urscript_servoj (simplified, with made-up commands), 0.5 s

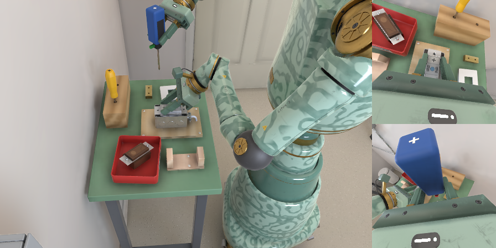R joints 99 47 -121 114 16 -16 -97, 506 -86 244, 52 68 -51, 79 -62 -3, 42. L joints 35 16 -71 102 24 -109 -64, 461 55 85, 70 13 -70, 19 -98 2, 32. Torso joints 400. Base. Camera 323 740 769, 7 -67 -74, -99 -12 2
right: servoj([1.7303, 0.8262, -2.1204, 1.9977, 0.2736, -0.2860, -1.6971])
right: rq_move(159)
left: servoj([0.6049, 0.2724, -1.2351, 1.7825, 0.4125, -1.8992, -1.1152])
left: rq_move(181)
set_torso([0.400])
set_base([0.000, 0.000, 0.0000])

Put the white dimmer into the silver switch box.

right: servoj([1.7320, 0.8252, -2.1209, 1.9940, 0.2741, -0.2813, -1.6979])
right: rq_move(183)
left: servoj([0.5973, 0.2717, -1.2643, 1.7426, 0.3771, -1.8517, -1.1014])
left: rq_move(200)
set_base([0.000, 0.000, -0.0001])
